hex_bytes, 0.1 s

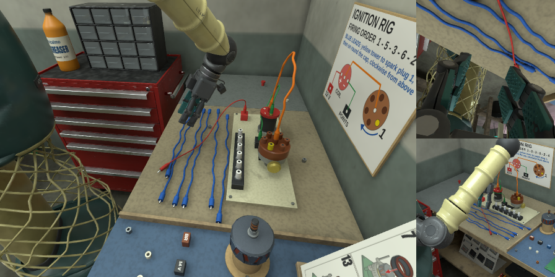R -74 377 617, -48 88 -7, 16 1 -99, 50. Base. Camera 520, -1 61 79, 100 1 0

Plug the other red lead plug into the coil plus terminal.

7B684F8417A17847528E5800800800
